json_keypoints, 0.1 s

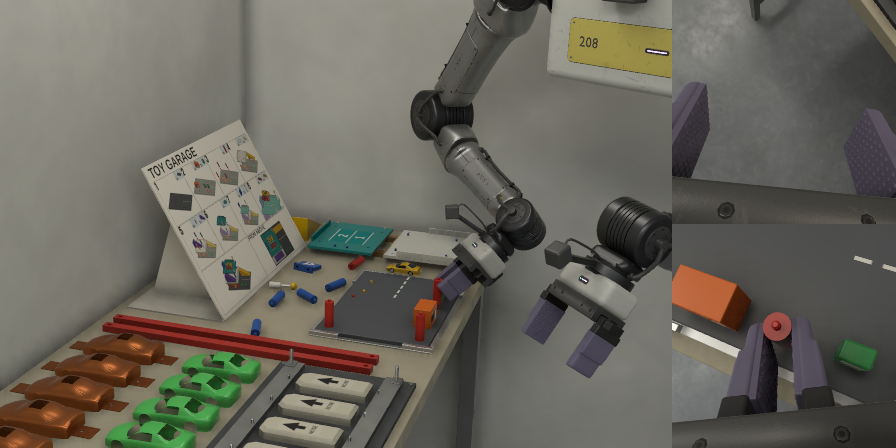R 189 -249 53, 67 -37 -64, -49 -87 0, 14. L 466 198 181, 54 -19 -82, -34 -94 0, 94. Base. Camera 1451 893 724, -62 -72 -31, -76 65 2
{"right": {"points": [108.7, -203.9, 130.0, 197.3, -233.8, 52.9, 180.7, -263.6, 52.9]}, "left": {"points": [401.0, 220.9, 279.3, 446.5, 144.3, 180.7, 485.1, 251.6, 181.1]}, "base": [0.0, 0.0, 0.000]}

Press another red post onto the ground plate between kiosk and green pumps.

{"right": {"points": [108.6, -203.9, 129.0, 193.7, -239.7, 51.6, 183.7, -257.5, 51.6]}, "left": {"points": [400.8, 220.7, 279.3, 446.2, 144.2, 180.6, 484.9, 251.5, 181.1]}, "base": [0.0, 0.2, 0.000]}
